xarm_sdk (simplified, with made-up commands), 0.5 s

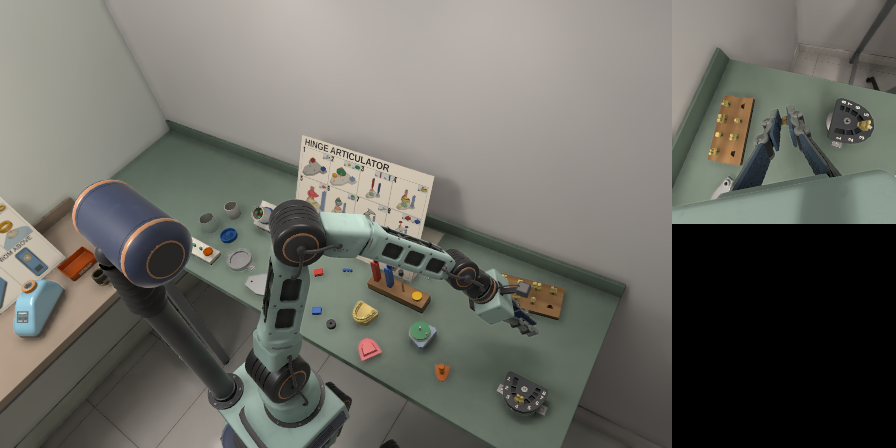R 513 -301 130, 38 -42 -82, -74 -67 0, 13. Base. Camera -72 -551 1191, 36 58 -73, 72 -67 -18
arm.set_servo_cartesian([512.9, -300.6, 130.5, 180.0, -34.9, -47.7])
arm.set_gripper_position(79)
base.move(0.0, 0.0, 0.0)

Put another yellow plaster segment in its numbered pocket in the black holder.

arm.set_servo_cartesian([435.1, -363.5, 135.9, 180.0, -34.6, -36.5])
arm.set_gripper_position(47)
base.move(0.0, -0.1, 0.0)
